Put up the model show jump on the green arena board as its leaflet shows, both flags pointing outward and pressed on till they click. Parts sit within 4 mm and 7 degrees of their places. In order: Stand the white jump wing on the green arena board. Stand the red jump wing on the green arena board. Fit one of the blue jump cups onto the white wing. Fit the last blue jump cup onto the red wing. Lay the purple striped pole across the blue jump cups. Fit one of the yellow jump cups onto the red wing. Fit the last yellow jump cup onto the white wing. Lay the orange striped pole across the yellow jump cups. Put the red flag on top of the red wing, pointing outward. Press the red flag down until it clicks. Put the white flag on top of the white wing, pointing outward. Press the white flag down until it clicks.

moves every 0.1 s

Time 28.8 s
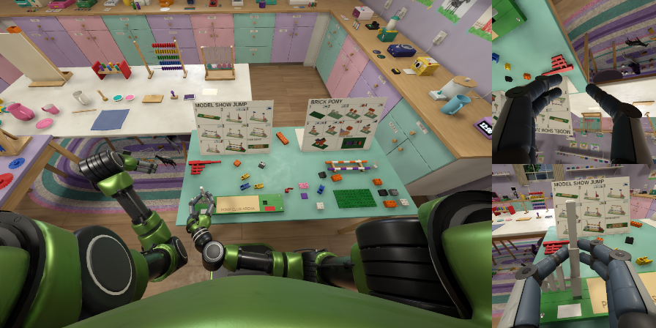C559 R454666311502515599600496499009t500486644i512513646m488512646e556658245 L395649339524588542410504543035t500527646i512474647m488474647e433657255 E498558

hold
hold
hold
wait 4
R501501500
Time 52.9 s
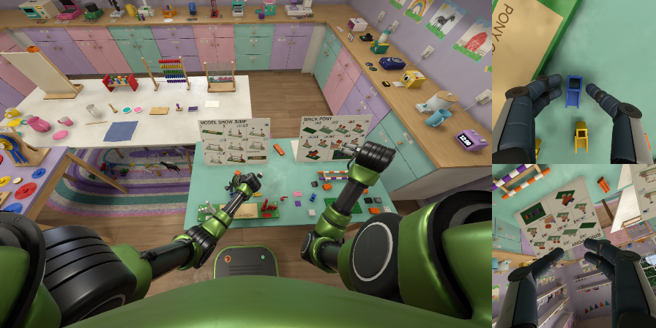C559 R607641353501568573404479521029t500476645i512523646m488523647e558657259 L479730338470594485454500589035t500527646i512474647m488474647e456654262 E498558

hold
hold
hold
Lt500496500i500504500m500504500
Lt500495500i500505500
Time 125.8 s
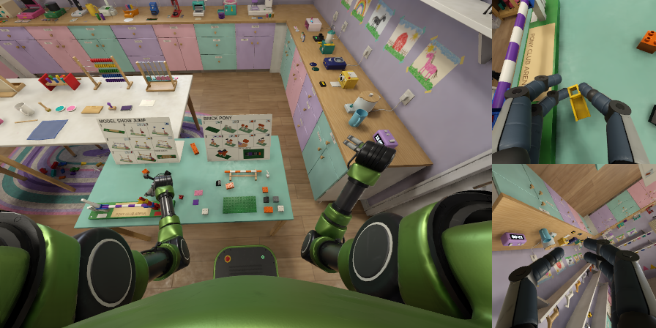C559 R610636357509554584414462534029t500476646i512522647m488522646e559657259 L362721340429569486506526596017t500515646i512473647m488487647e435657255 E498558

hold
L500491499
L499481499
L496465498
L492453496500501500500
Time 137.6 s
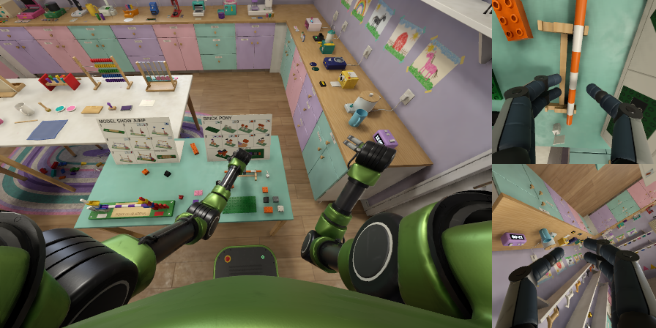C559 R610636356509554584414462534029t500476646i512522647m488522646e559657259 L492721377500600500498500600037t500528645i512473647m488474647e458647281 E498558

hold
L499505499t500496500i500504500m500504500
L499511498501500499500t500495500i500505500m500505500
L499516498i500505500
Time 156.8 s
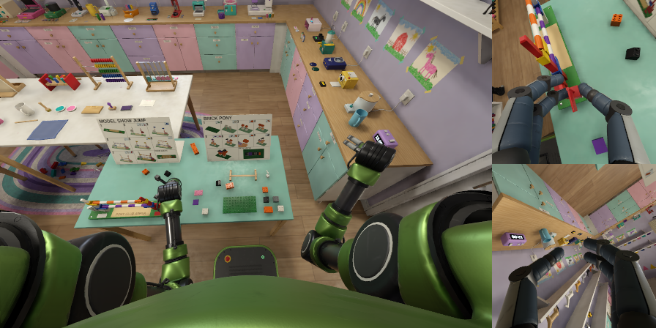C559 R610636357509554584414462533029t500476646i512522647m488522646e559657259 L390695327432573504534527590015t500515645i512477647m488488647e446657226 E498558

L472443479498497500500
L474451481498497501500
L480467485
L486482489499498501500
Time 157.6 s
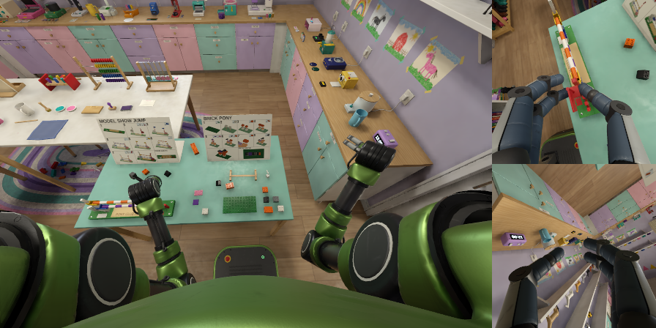C559 R610636357509554584414462534029t500476646i512522647m488522646e559657259 L379677318431573500531529591015t500515645i512477647m488488647e448657228 E498558

hold
hold
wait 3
L497501499
L493502499
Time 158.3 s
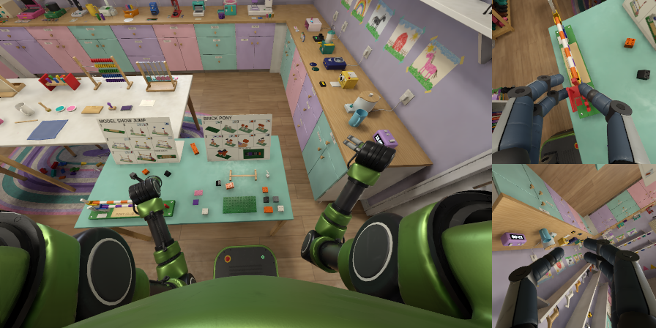C559 R610636357509554584414462534029t500476646i512522647m488522646e559657259 L379678318431573500531529591015t500515645i512477647m488488647e448657228 E498558

L488503499
L485504499
L484504499
L485504499
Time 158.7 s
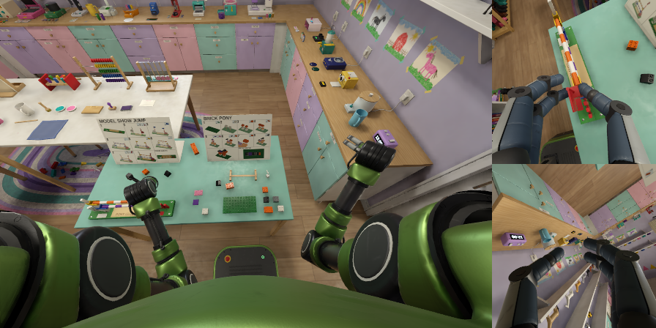C559 R610636357509554584414462533029t500476646i512522647m488522646e559657259 L374679318431573500531529591015t500515645i512477647m488488647e447657230 E498558

L489504499
L494504499
L497505498
L499505499
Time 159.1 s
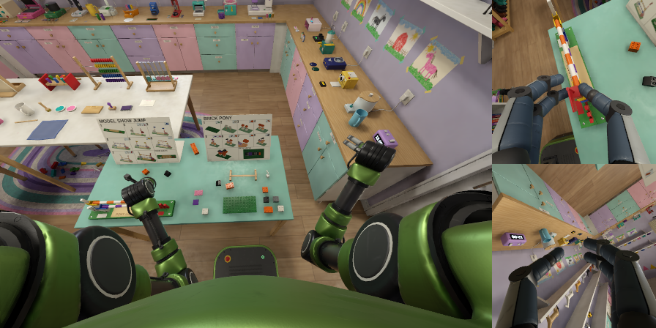C559 R610636357509554584414462534029t500476646i512522647m488522646e559657259 L371681318431573500531529591015t500515645i512477647m488488647e447657231 E498558

L500507499500498500500
L500507500500496499500
L499506500500495499500
L499504499501496499500
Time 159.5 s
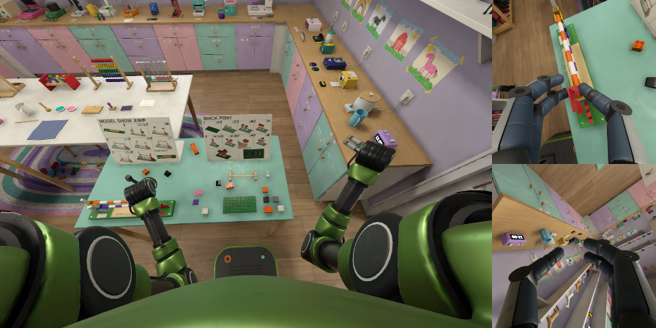C559 R610636357509554584414462534029t500476646i512522647m488522646e559657259 L371683319432573497527529592015t500515645i512477647m488488647e447657231 E498558

L500503499501497500500
hold
hold
hold
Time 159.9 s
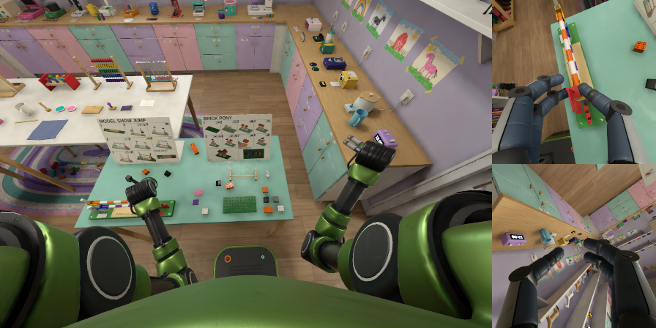C559 R610636357509554584414462533029t500476646i512522647m488522646e559657259 L371684318432573496525528593015t500515645i512477647m488488647e447657231 E498558

Lt500499500m500501500
Lt500499500
Lt500501500i500499500m500500499
Lt500502500i500497500m500499499
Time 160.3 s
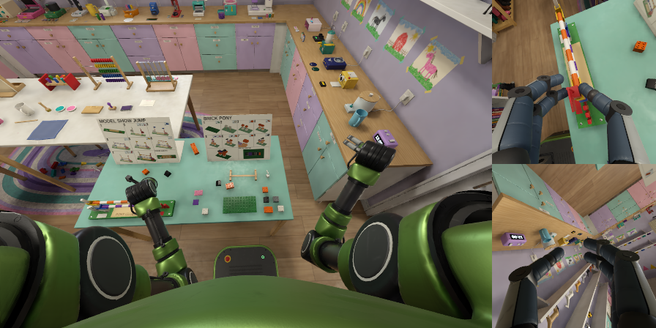C559 R610636357509554584414462534029t500476646i512522647m488522646e559657259 L371684318432573496525528593018t500516646i512476647m488486647e447657231 E498558

Lt500503500i500496500m500498500
Lt500504500i500495500m500496500
Lt500513500i500489500m500485500
Li500493500
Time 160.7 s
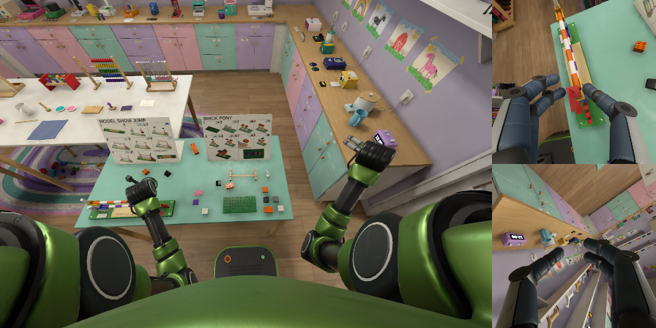C559 R610636357509554584414462534029t500476646i512522647m488522646e559657259 L371684319432573496525528593035t500525646i512468647m488477647e447657231 E498558

Li500498500
Li500503499m500496499
L500499499500500499500i500504500
L500501499500500497500
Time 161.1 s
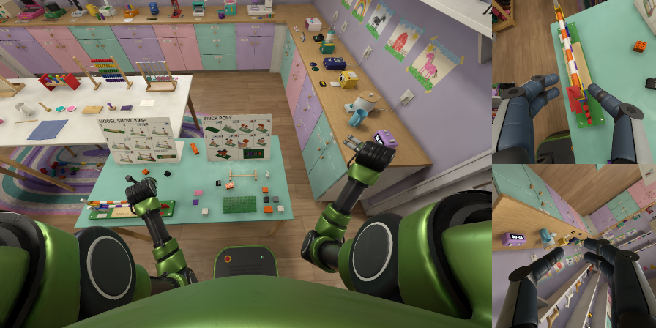C559 R610636357509554584414462534029t500476646i512522647m488522646e559657259 L371684319433574496525528593043t500530646i512469647m488471646e447657231 E498558

L499502499501499494500i500502500
L499506498502497488500
L499509498502495483500
L500511499503495479500
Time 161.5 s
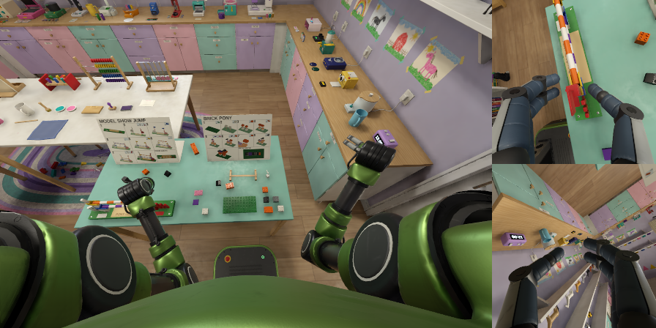C559 R610636357509554584414462533029t500476646i512522647m488522646e559657259 L372687318445583495525522594042t500530646i512471647m488471646e446658234 E498558

L500511499503495478500
L500511499504494477500
L500512498504494476500
L499512499504494476500
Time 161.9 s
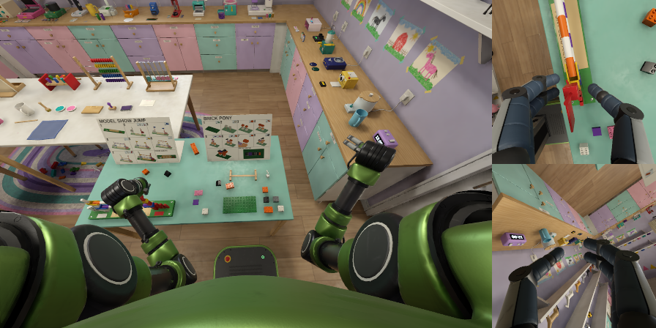C559 R610636357509554584414462533029t500476646i512522647m488522646e559657259 L372692318470595496524511597042t500530646i512471647m488471646e442658241 E498558

L499513498503494476500
L499513498503495477500
L499512498503495479500
L500509499503496483500
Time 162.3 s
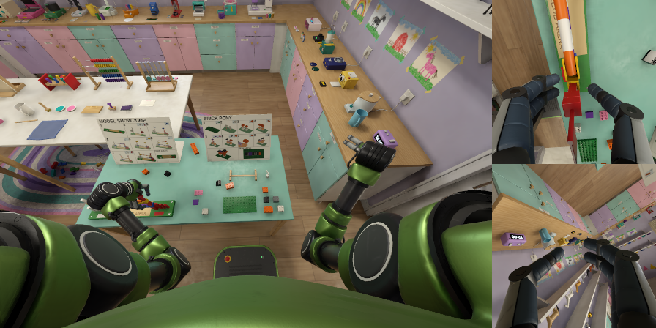C559 R610636357509554584414462533029t500476646i512522647m488522646e559657259 L373696318497600499519502598042t500530646i512471647m488471646e436658246 E498558

L500506499502497488500
L500502499
hold
hold
hold
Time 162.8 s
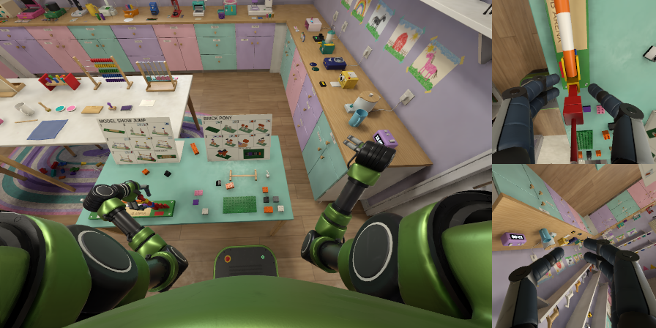C559 R610636357509554584414462534029t500476646i512522647m488522646e559657259 L373697318505600500517499599042t500530646i512471647m488471646e433657247 E498558

hold
L500503499
L500506499
L501509499
L501511499
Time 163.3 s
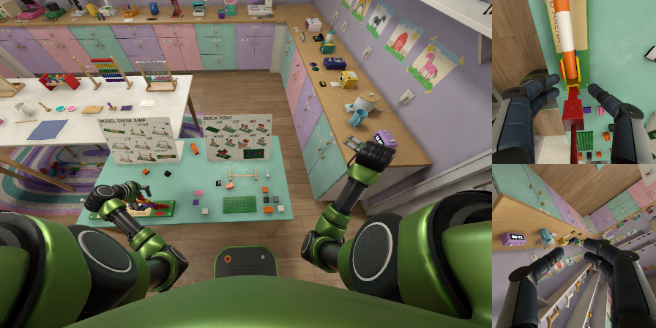C559 R610636357509554584414462534029t500476646i512522647m488522646e559657259 L373699318505600500517499599042t500530646i512471647m488471646e434657247 E498558

L501512499
L500512499
L501515498500500499500
L501518498
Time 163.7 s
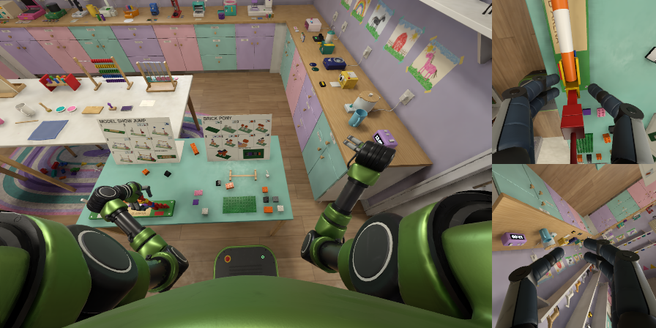C558 R610636357509554584414462533029t500476646i512522647m488522646e558657260 L372701319504600501517498599042t500530646i512471647m488471646e433658248 E498558

L500519498
hold
L500515498
L501511497
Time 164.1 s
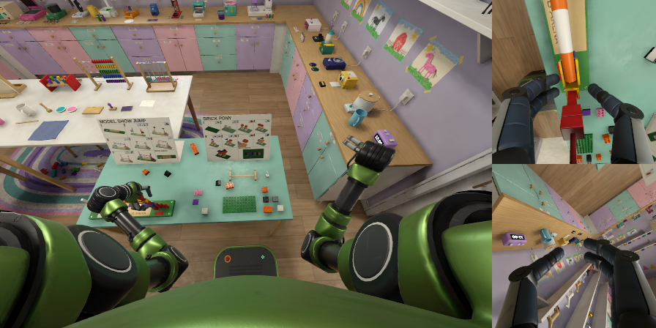C558 R610637357509554584414462533029t500476646i512522647m488522646e558657260 L372701319504600501517498599042t500530646i512471647m488471646e432657248 E498558

L501504497
L501496498
L501492498
L500489499
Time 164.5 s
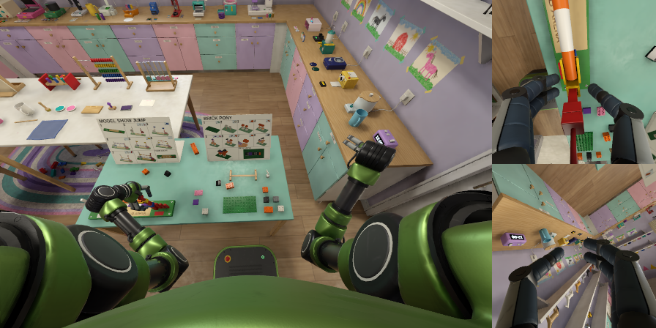C559 R610636357509554584414462534029t500476646i512522647m488522646e559657259 L373699318506600500517499599042t500530646i512471647m488471646e434657247 E498558

L500490498
hold
hold
hold
hold
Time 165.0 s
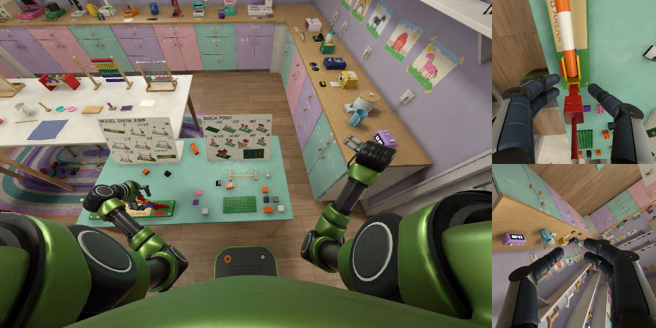C559 R610636357509554584414462533029t500476646i512522647m488522646e559657259 L373697318506600500517499599042t500530646i512471647m488471646e433657248 E498558

L500493500
L500484500
L500469499
L501457499
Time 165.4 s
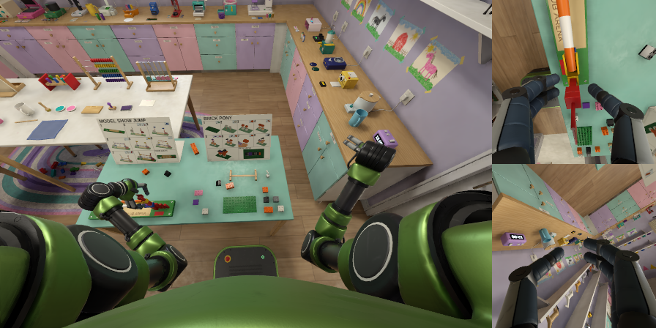C559 R610636357509554584414462534029t500476646i512522647m488522646e559657259 L373691318506600500517499599042t500530646i512471647m488471646e433657248 E498558

L502447500
L506443501500501501500
L517448505501504502500
L530456509502507504500
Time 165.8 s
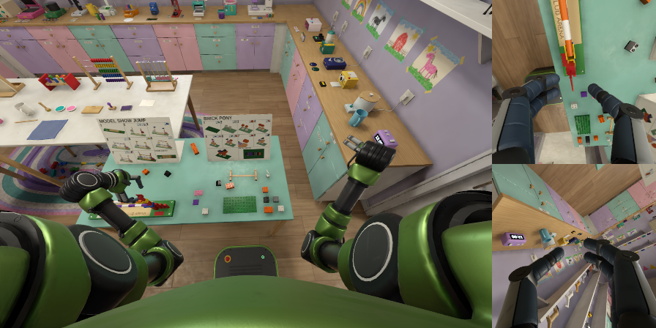C559 R610636357509554584414462534029t500476646i512522647m488522646e559657259 L377672319503600501520498598042t500530646i512471647m488471646e429657251 E498558

L547471514503510506500
L560483517504513508500
L569493520505515509500
L572497521505516510500
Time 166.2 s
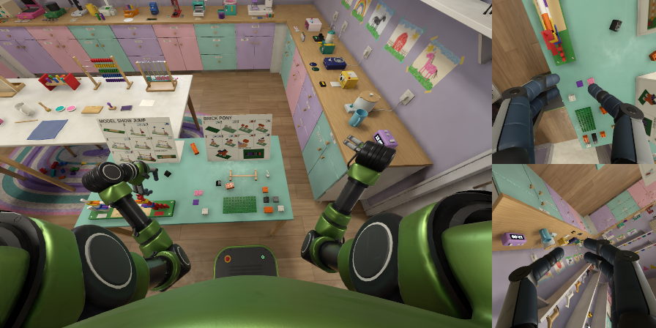C559 R610636357509554584414462534029t500476646i512522647m488522646e559657259 L397666326494600506535497594042t500530646i512471647m488471646e436658248 E498558

L573500521505516510500
L572500521505517509500
L572501522506517509500
L572500522506517509500
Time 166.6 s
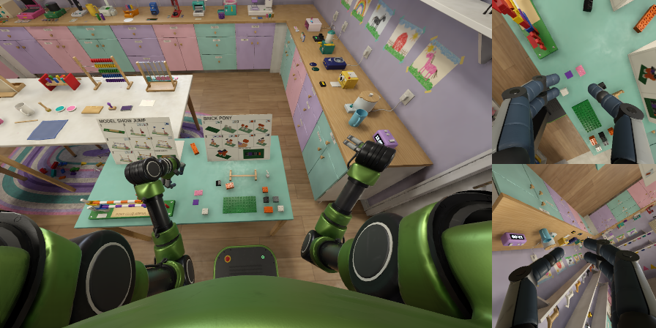C559 R610636357509554584414462534029t500476646i512522647m488522646e559657259 L422666334483598514554497584042t500530646i512471647m488471646e441658241 E498558

L572501522506516509500
L572500522505516509500
L572501522505516509500
L572501523505517509500
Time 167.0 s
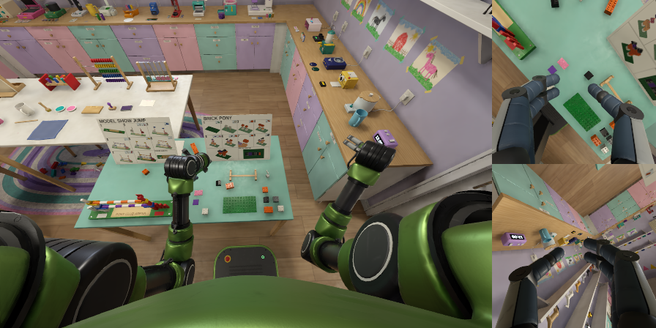C559 R610636357509554584414462534029t500476646i512522647m488522646e559657259 L447666342475594524569500572042t500530646i512471647m488471646e441658242 E498558

L572503522506517509500
L571505522506517509500
L570512521505516509500
L568518521505515509500
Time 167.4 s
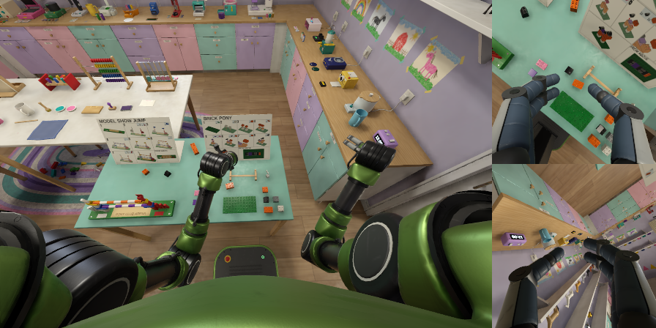C559 R610636357509554584414462534029t500476646i512522647m488522646e559657259 L472669350470589535582505557042t500530646i512471647m488471646e444658249 E498558

L566526520505515509500
L564532519505515508500
L561538519504515508500
L559541519504514507500
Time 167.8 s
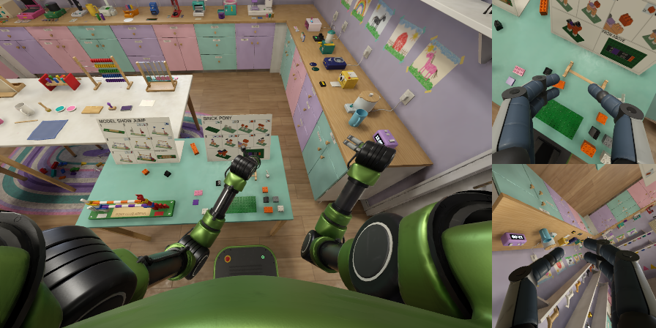C559 R610636357509554584414462534029t500476646i512522647m488522646e559657259 L495680357467583545590512542042t500530646i512471647m488471646e450656255 E498558

L557545518504514507500
L555547517504513507500
L553549517504513507500
L551550516504512507500
